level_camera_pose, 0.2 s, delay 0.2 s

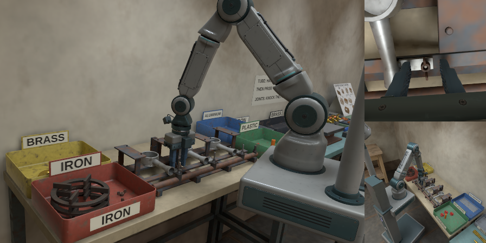R 24 445 1047, 0 100 1, 73 -1 68, 42. Base. Camera 470, 2 26 97, 100 -9 0
R506611512500600501573499568042 B500500500

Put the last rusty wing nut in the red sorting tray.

R506611512500600501573499568002
